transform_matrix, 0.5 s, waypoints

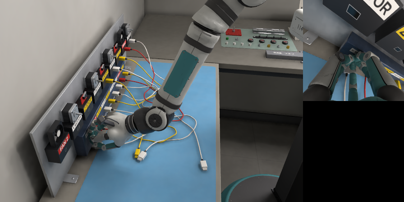R 824 12 55, 82 -30 -49, -48 -83 -28, 0, tips 0 -6 143, 8 -1 143, 3 7 145, -7 7 144, -10 -4 145. Camera 723 708 688, -10 -80 -59, -99 14 -1
matrix: 0.321 -0.476 0.819 0.824 -0.463 -0.833 -0.302 0.012 0.826 -0.283 -0.487 0.055; gripper: 0.000; thumb: 0.000 -0.006 0.143; index: 0.008 -0.001 0.143; middle: 0.003 0.007 0.145; ring: -0.007 0.007 0.144; little: -0.010 -0.004 0.145

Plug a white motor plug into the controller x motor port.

matrix: 0.319 -0.477 0.819 0.819 -0.465 -0.832 -0.304 0.013 0.826 -0.284 -0.487 0.057; gripper: 0.005; thumb: 0.000 0.006 0.135; index: -0.010 0.003 0.130; middle: -0.009 -0.012 0.129; ring: 0.006 -0.009 0.130; little: 0.013 0.005 0.129
